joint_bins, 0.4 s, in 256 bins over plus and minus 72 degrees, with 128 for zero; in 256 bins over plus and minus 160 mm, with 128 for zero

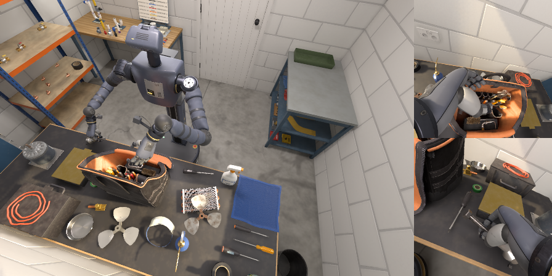R joints -26 45 14 106 65 -48 -1, 398 -392 102, -1 31 -95, 100 1 0, 0, tips 14 45 121, 17 52 123, 7 45 62, -10 43 56, -22 42 51. L joints 65 33 -25 105 62 -94 84, 586 129 539, 8 -76 -65, -93 -28 22, 49, tips 15 -15 124, 21 -79 125, 4 -79 126, -12 -80 122, -27 -82 109. Torso joints 757. Base. Camera 845 532 1250, -53 -12 -84, -29 95 5

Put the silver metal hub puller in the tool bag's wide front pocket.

129 137 147 108 172 111 104 0 127 124 131 127 133 131 128 127 133 128 126 132 128 127 131 128 128 128 128 128 128 128 131 128 128 128 128 128 128 128 128 128 128 128 128 128 128 128 128 128 128 128
